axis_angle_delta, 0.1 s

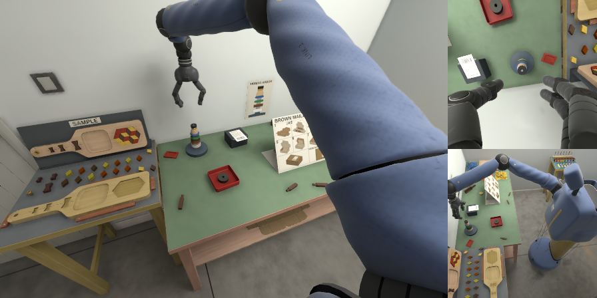R 998 -113 327, 1 0 -100, 18 98 0, 75, tips 0 -49 177, 15 48 178, -15 48 178. Base. Head -17 39. Camera 141 -29 701, 74 -23 -63, -30 -95 0

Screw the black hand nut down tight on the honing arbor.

done
